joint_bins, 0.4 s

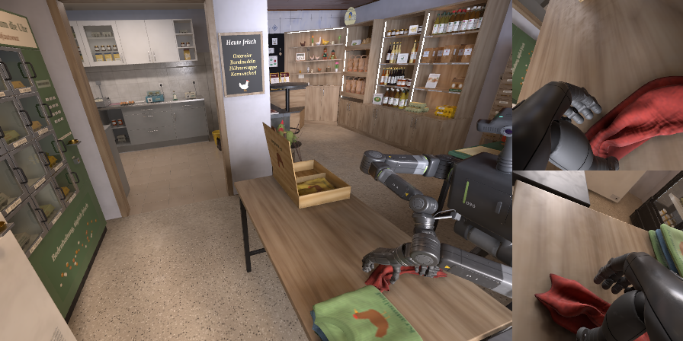R joints 107 22 -100 114 69 -50 42, 430 67 829, 0 0 -100, 51 86 0, 62, tips 15 8 124, 21 85 125, 4 85 125, -12 86 122, -28 88 109. L joints 88 26 -72 75 92 -66 -28, 602 44 829, 0 0 -100, -31 95 0, 62, tips 15 -8 125, 21 -85 125, 4 -85 125, -13 -86 122, -28 -88 110. Torso joints 171. Base. Camera 1169 528 1543, -23 -88 -42, -96 28 -6

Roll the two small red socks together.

128 128 128 128 129 128 128 165 128 128 128 128 128 128 128 128 128 128 128 128 128 128 128 128 128 128 129 128 127 128 165 128 128 128 128 128 128 128 128 128 128 128 128 128 128 128 128 128 128 128
